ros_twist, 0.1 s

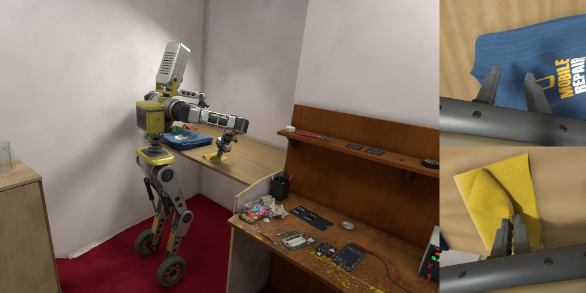R 370 -135 857, -4 40 -92, 8 -91 -40, 5. L 476 220 999, -7 -20 -98, -95 31 0, 36. Base. Camera -720 -1420 1492, 61 72 -32, 77 -63 6

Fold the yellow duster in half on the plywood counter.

right_twist: {linear: {x: 0.001, y: -0.010, z: -0.004}, angular: {x: 0.06, y: -0.04, z: 0.00}}
right_gripper: {position: 0.006}
left_twist: {linear: {x: 0.000, y: 0.000, z: 0.000}, angular: {x: 0.00, y: 0.00, z: 0.00}}
left_gripper: {position: 0.036}
cmd_vel: {linear: {x: 0.000, y: 0.000}, angular: {z: 0.00}}
